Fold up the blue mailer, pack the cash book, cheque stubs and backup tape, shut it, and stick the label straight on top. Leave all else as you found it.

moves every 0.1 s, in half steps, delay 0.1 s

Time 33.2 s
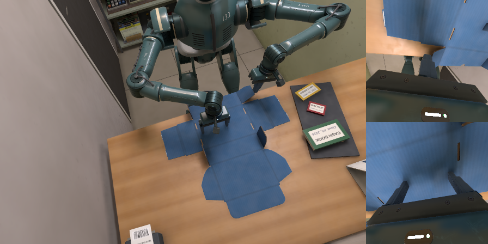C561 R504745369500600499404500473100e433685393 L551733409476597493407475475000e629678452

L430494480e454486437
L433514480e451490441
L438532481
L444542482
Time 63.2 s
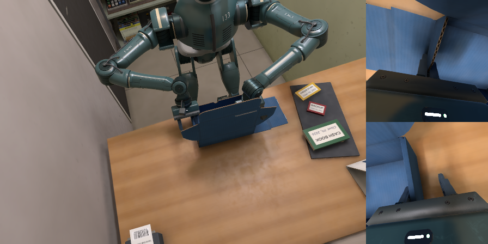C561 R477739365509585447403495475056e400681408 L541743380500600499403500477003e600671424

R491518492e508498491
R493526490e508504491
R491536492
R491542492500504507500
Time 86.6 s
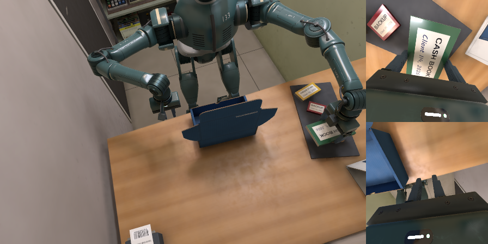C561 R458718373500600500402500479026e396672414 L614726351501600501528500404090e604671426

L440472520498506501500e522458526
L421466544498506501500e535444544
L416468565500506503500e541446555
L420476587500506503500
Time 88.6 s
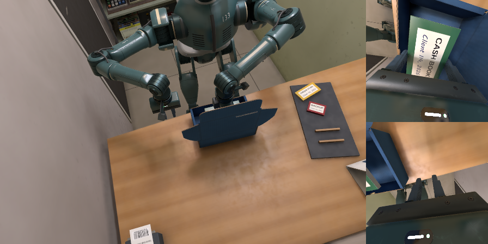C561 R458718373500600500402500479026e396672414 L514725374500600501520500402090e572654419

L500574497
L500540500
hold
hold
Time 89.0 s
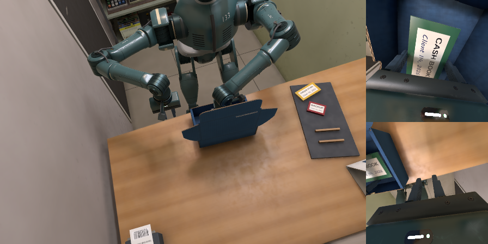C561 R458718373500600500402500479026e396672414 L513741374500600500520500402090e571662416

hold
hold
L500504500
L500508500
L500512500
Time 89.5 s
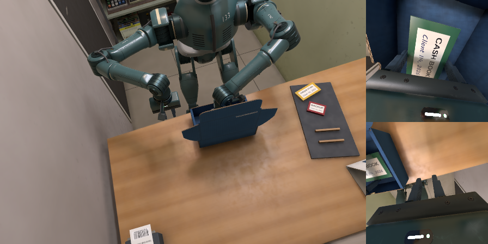C561 R458718373500600500402500479026e396672414 L513741374500600500520500402090e571662416

L500512500
L500500500
L500498500
hold
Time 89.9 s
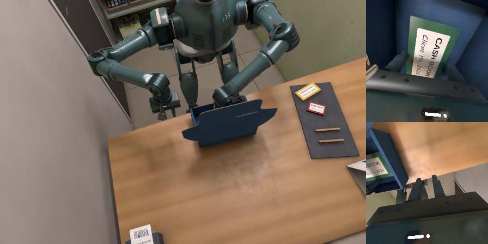C561 R458718373500600500402500479026e396672414 L513743374500600500520500402090e571663416

hold
hold
hold
L500500500500500500514
hold
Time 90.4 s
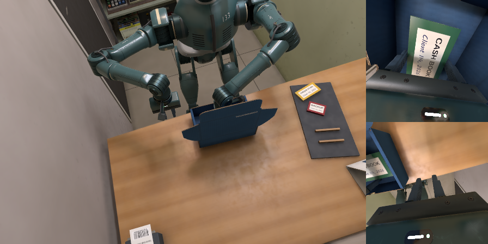C561 R458718373500600500402500479026e396672414 L513743374500600500520500402091e571663416

hold
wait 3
L500498500
L500478500
L500452500
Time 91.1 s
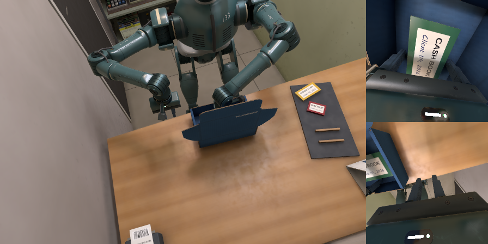C561 R458718373500600500402500479026e396672414 L513743374500600500520500402104e571663416

L500454500
L500478500
hold
hold
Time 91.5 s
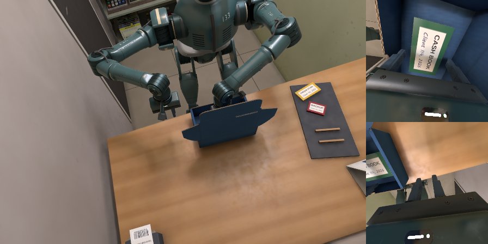C561 R458718373500600500402500479026e396672414 L513735374500600500520500402104e571659417

L500464503500500500479
L504428509
L534416522
L566430536500496500500
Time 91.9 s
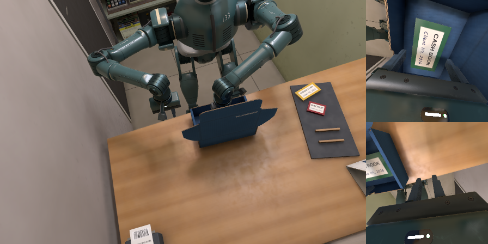C561 R458718373500600500402500479026e396672414 L513728374500600500520500402095e572656418

L598456542500494500500e593460548
L615482547500494500500e603474555
L624498550502494499500e608488562
L627502550502492499500e606498569
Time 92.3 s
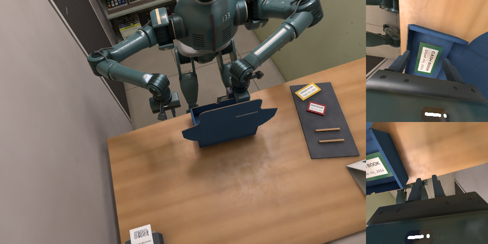C561 R458718373500600500402500479026e396672414 L532717383500600499524499403083e591648428

L626500549502492499500e602504577
L627500547502492499500e596512583
L628506545502492499500e589520586
L628512545502490499500e583530588
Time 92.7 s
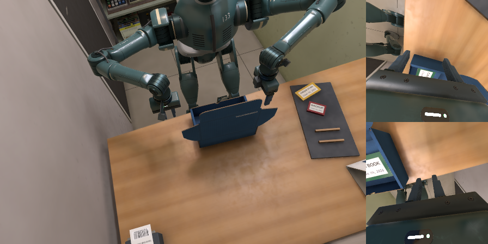C561 R458718373500600500402500479026e396672414 L558717393500600499529499404083e612648444

L627520540502488499500e576542588
L628528535500486500500e569564583
L627536530502482499500e560570580
L625542527502482499500e546572573
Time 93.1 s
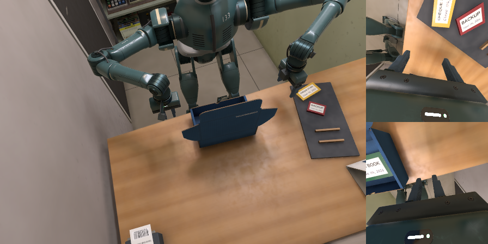C561 R458718373500600500402500479026e396672414 L585721401499600500537500407083e629658463

L614540523500482497500e532564561
L596534518500486497500e522544553
L556520511502492499500
hold
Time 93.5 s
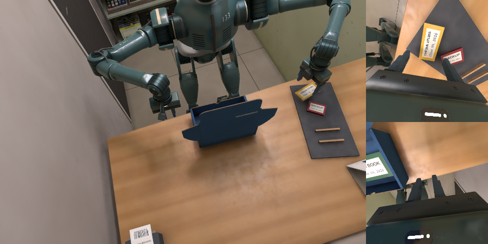C561 R458718373500600500402500479026e396672414 L609729406500600500548500412083e637671477

L502500499
L500500500499500498500
hold
hold
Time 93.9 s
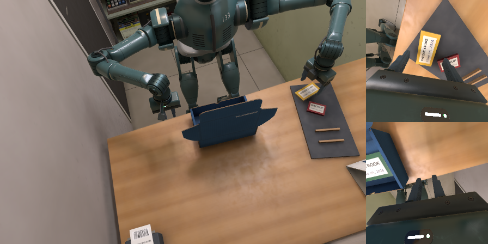C561 R458718373500600500402500479026e396672414 L612730407500600500549500413083e637672478

L502528499502498499500
L502554499
L501558502503500500500
L501544502
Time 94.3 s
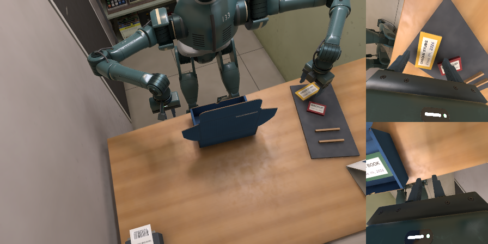C561 R458718373500600500402500479026e396672414 L612735407501600501550500413083e637673477

L500524500
hold
hold
hold
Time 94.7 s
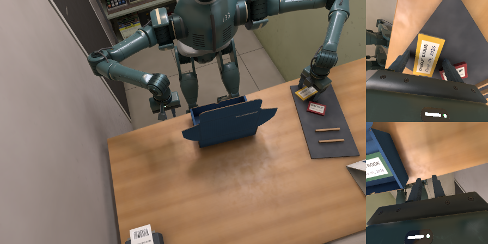C561 R458718373500600500402500479026e396672414 L612741407501600501549501413083e637674476

L500500500500500500466
hold
hold
hold
hold
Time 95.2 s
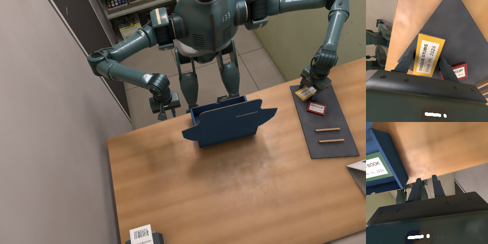C561 R458718373500600500402500479026e396672414 L612741407501600501549501413063e637674476

hold
hold
hold
L500500500500500500495
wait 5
L500478500
L500456500
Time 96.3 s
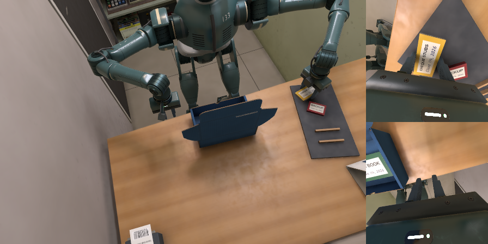C561 R458718373500600500402500479026e396672414 L612741407501600501549501413052e637674476

L502444499
L502450499
L499468498
hold
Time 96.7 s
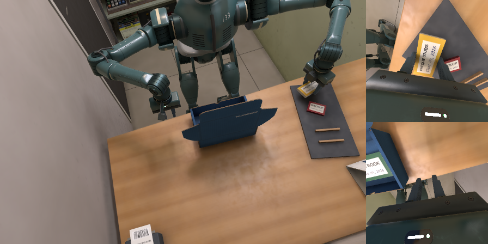C561 R458718373500600500402500479026e396672414 L612731407500600501550501413052e637672477

L500500500
hold
hold
hold
L464486492500506500500
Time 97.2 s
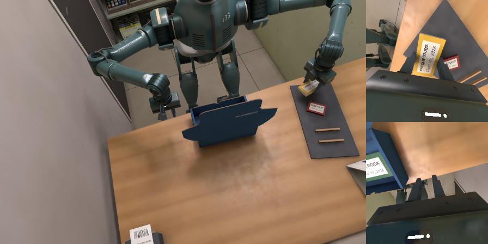C561 R458718373500600500402500479026e396672414 L612730407500600501549501413052e637672477

L425472483500516500500
L397462479499522498500
L386462477498524501500e471454437
L381462474498524501500
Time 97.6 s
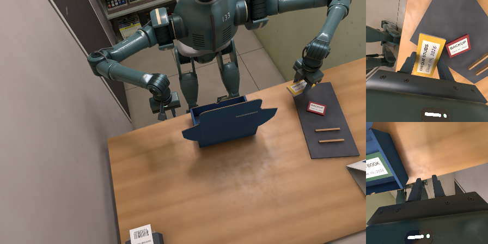C561 R458718373500600500402500479026e396672414 L596724403501600501539500408052e635668470

L380466469498522501500
L379476465500516503500
L380484459500512503500e431464414
L381492457e421468414
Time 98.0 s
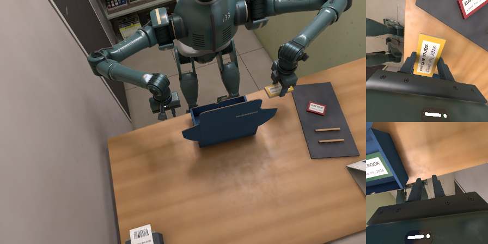C561 R458718373500600500402500479026e396672414 L570718397501600501525500403052e624658453

L381496454498504501500e415478416
L381500451498504501500e409488421
L381500451e402494426
L381502451500502500500e398500433
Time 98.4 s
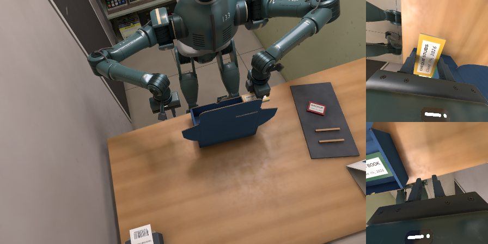C561 R458718373500600500402500479026e396672414 L544717387501600500522500402052e606653435

L383502450e393508440
L386510450498502501500e390514449
L395522453498502501500
L432558468
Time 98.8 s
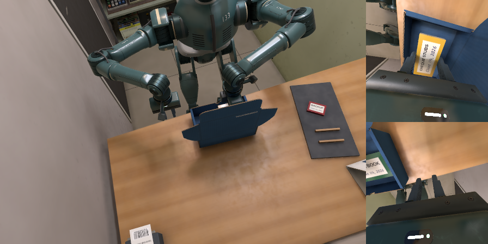C561 R458718373500600500402500479026e396672414 L519719377501600501520500402052e583654422

L471592484
L497590492
L501564494
L500530497
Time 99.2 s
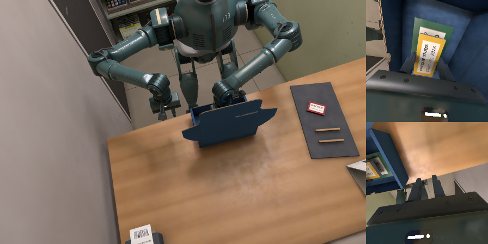C561 R458718373500600500402500479026e396672414 L513735374500600500520500402052e573663416

L500510500
hold
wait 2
L502504499
L502508499
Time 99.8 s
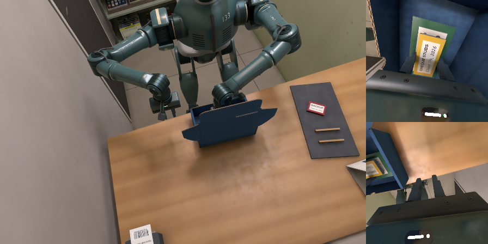C561 R458718373500600500402500479026e396672414 L513738374500600500520500402052e573665415

L500512500
L500512500
L500500500
hold
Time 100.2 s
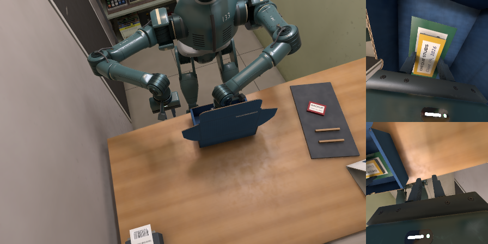C561 R458718373500600500402500479026e396672414 L513739373500600500520500402052e573666415

L500498500
hold
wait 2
L500500500500500500514
hold
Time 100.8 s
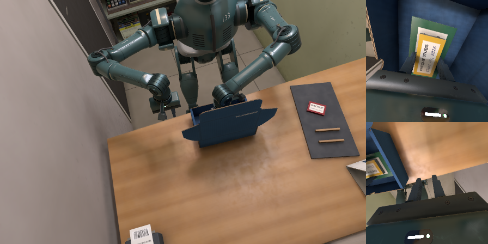C561 R458718373500600500402500479026e396672414 L513739374500600500520500402052e573666415

hold
hold
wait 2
L500498500
L500476500
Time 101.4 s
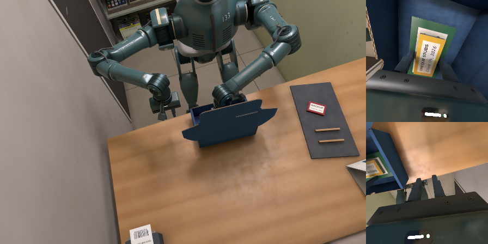C561 R458718373500600500402500479026e396672414 L513739374500600500520500402066e573666415

L500450500
L500454500
hold
hold
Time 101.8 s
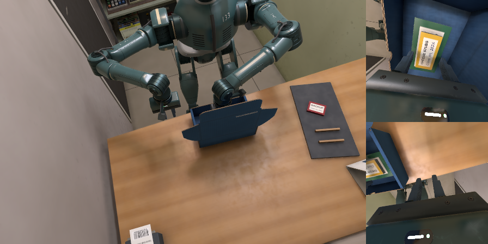C561 R458718373500600500402500479026e396672414 L513731374500600500520500402066e574663416

hold
L501466504500500500516
L507434510500502500500
L543430518500506500500
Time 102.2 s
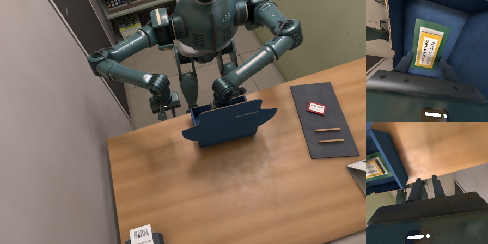C561 R458718373500600500402500479026e396672414 L513727374500600500520500402070e574662417

L585450524500510500500
L616474526500512500500
L625490527500514500500e607492550
L627498527501514502500e603500555
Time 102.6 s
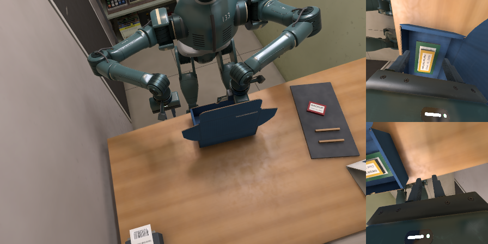C561 R458718373500600500402500479026e396672414 L532718379500600499513499401082e589656423

L629498526503514500500e598506562
L628500525502514499500
L627502523500516497500
L627506520500518500500
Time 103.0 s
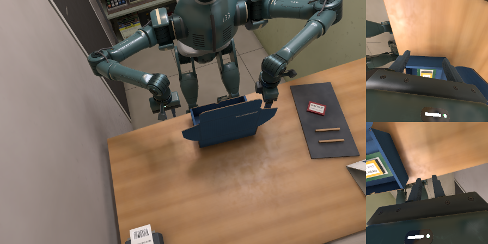C561 R458718373500600500402500479026e396672414 L559718384500600500502500400082e610657436

L629512516500520500500
L628520507502526499500e554526562
L627528500502530499500e541526552
L625536494502532499500
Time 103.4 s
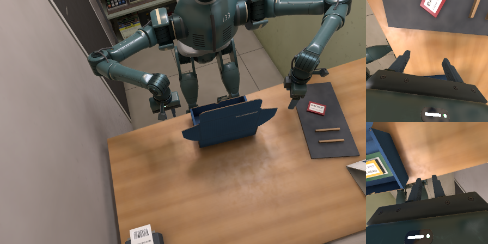C561 R458718373500600500402500479026e396672414 L586721387499600500485500401082e625663451

L621540492502534499500
L610538491499534498500
L593532491499528498500
L554518495500516500500
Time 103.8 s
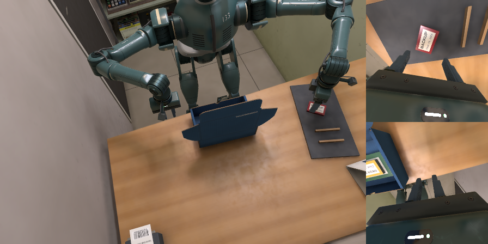C561 R458718373500600500402500479026e396672414 L611728385499600500462500408082e631670458

L519506498
hold
hold
Re500492500 L497526500499500498500e502498496
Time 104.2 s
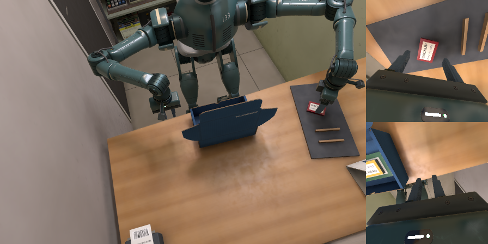C561 R458718373500600500402500479026e396672414 L616730385499600500458500409082e632672459

L494550499498502497500
L496556501
L500542500
L500522500
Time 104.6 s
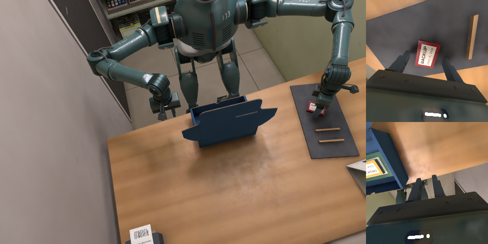C561 R458718373500600500402500479026e396671414 L615739385501600499457500410082e632673458

hold
L500500500
hold
L500498500500500500466
hold
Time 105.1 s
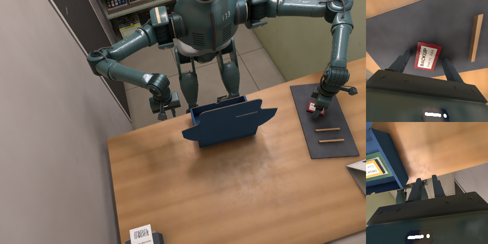C561 R458718373500600500402500479026e396671414 L615741385501600499457500410082e632674458

L500500500
hold
hold
hold
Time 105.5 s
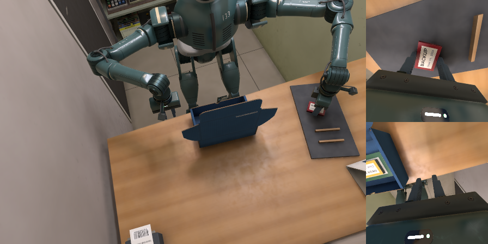C561 R458718373500600500402500479026e396671414 L615741385501600499457500410052e632674458

hold
hold
L500500500500500500495
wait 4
L500478500
L500456500
L500446500
L500452500
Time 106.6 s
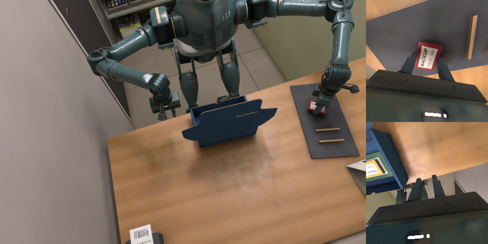C561 R458718373500600500402500479026e396671414 L615736385501600499457500410051e632673459

L500468500
hold
hold
hold
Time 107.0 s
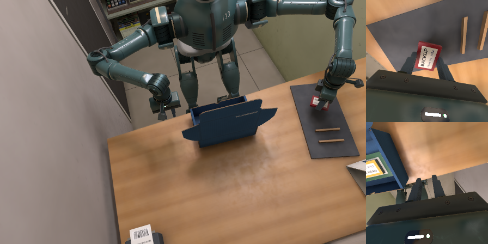C561 R458718373500600500402500479026e396671414 L615729385501600499457500410051e632671459

L460486503500482500500
L415472506500464500500e487476482
L386460507500454500500e480468473
L376460510501450502500e474468465
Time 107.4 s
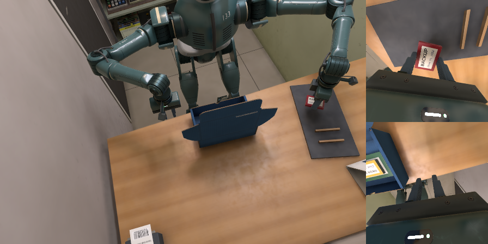C561 R458718373500600500402500479026e396671414 L607727386501600499469500405051e631669457

L368464506500452503500e464464455
L364470499500458503500e454464445
L366478490501468502500e444470435
L365486483501476502500e432472428
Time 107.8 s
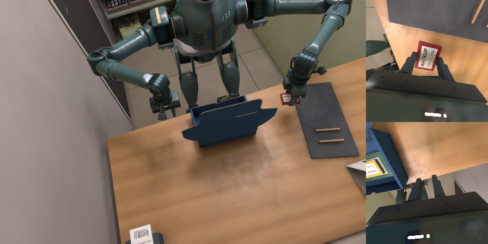C561 R458718373500600500402500479026e396671414 L579719387500600500502500400051e623661448

L366494477501486502500e421478427
L364498471498492501500e411484427
L364502471498494501500e403490430
L366500470498494501500e396494437
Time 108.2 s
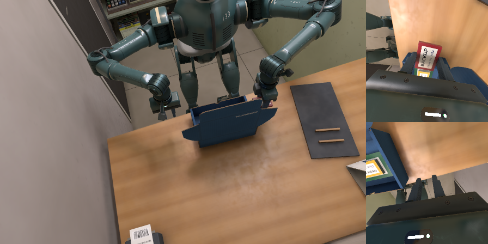C561 R458718373500600500402500479026e396671414 L550717382500600501514501401051e606656432

L366500470498494501500e389500445
L371506471500494500500e385506453
L401540477
L434574482498498501500
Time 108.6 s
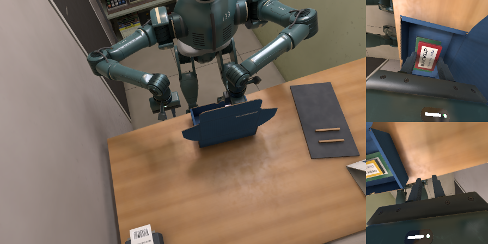C561 R458718373500600500402500479026e396671414 L522718376500600501519501402051e583656420

L469580488
L491564494
L500534500
L500512500
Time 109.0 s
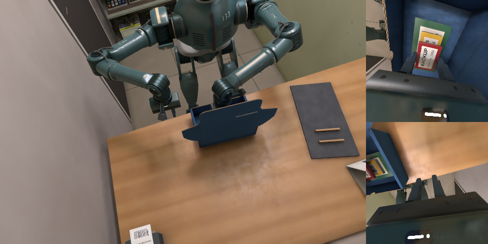C561 R458718373500600500402500479026e396671414 L512732374500600500520500402051e574664415

L502500499
hold
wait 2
L500502500
L500506500
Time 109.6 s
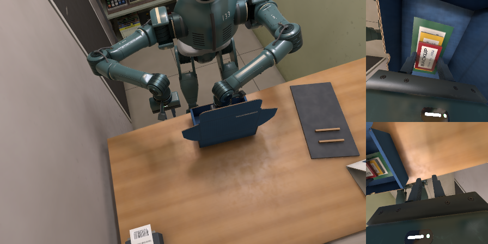C561 R458718373500600500402500479026e396671414 L513734374500600500519500402051e574665415

L500512500
L500512500
L500500500
hold
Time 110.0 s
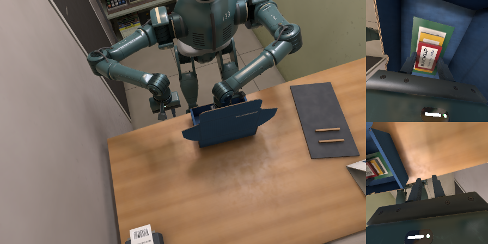C561 R458718373500600500402500479026e396671414 L513735374500600500519500402051e574665415

hold
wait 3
L500500500500500500514
hold
hold
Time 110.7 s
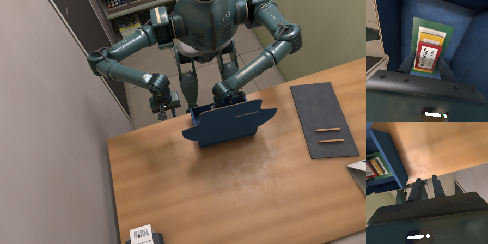C561 R458718373500600500402500479026e396671414 L513735374500600500519500402062e574665415

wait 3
L500498500
L500478500
L502452499
L502454499
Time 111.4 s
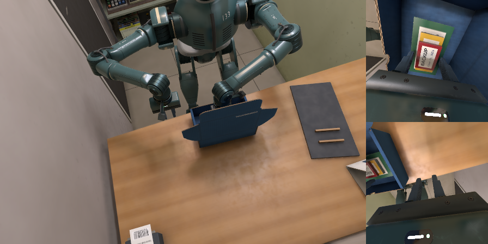C561 R458718373500600500402500479026e396671414 L513734374500600500519500402065e574665415

L500478500
hold
hold
L501472504
